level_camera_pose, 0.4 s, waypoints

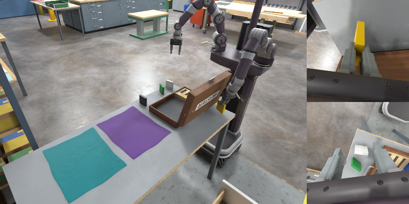R 199 607 1639, 0 100 0, 96 0 -28, 60. L 501 786 1131, -11 96 27, -92 0 -38, 15. Base. Camera 893, 1 57 82, 100 -1 0
R550652660500600500596500472060 L625696533489596527408500462015 B500500500

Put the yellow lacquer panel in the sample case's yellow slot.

L644688553483596520435504424000
